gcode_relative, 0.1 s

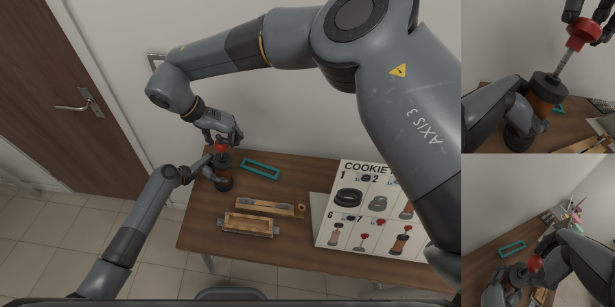R 517 26 245, 0 -2 -100, 6 -100 2, 42, tips 17 17 123, 26 76 124, 6 76 124, -13 40 67. L 514 12 81, -14 -89 -44, -98 18 -4, 36, tips 17 -16 123, 25 -66 124, 6 -72 124, -14 -43 56. Base. Head 0 53. Camera 124 0 698, 61 0 -79, 0 -100 0

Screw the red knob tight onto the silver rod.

T1 G91 G1 X0.8 Y0.6 Z-0.3 A0.0 B0.0 C12.6 S42.9
T2 G91 G1 X0.0 Y0.0 Z0.0 A0.0 B0.0 C0.0 S21.2
